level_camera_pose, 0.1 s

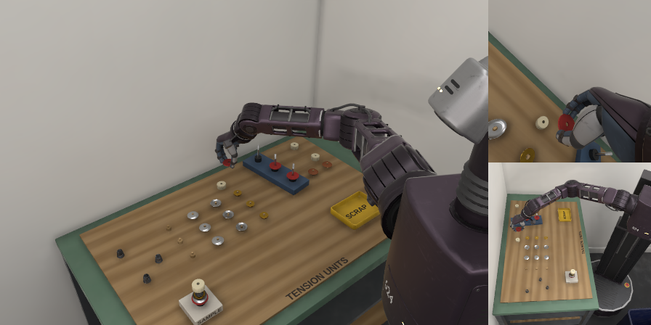R -62 737 1036, 0 100 -1, -64 0 77, 26, tips 13 19 104, 20 57 105, 5 60 105, -8 35 47, -18 35 42. Base. Camera 837, -1 58 81, 100 2 0
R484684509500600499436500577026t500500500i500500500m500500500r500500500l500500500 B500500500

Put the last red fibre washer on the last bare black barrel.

R494682520500600500442500582012t501514497i499494498m500492498
